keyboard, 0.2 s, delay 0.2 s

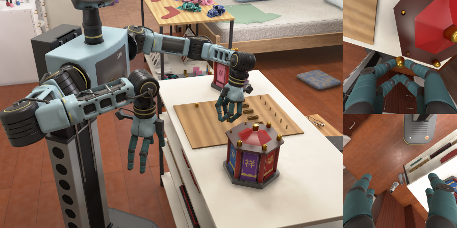R -79 665 891, 0 100 0, 40 0 92, 112, tips 19 -66 131, 19 66 131, -19 66 131, -19 -66 131. L 190 752 1223, -23 97 -12, 52 2 -85, 12, tips 19 15 130, 19 -13 130, -19 -5 130, -19 6 130. Base. Camera 979, -1 51 86, 100 1 0

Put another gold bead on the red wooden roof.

L> f2 x12
